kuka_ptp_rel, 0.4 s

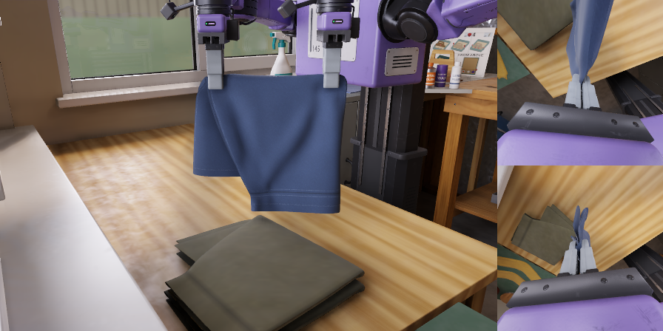R joints 98 -19 95 41 51 121 49, 524 146 1088, 0 -1 -100, -51 -86 1, 9. L joints 138 79 59 139 70 116 -10, 332 256 1088, -1 0 -100, -51 -86 0, 7. Torso joints 796. Base. Camera 833 872 1188, -44 -84 -33, -88 47 -2

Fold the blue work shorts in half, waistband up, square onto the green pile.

R: PTP_REL {A1 0.00, A2 0.03, A3 0.01, A4 0.07, A5 -0.01, A6 0.01, A7 0.03}
R: GRIP(5.4)
L: GRIP(4.2)
SET_base({forward 9.2, left 1.0, turn_left 12.78})
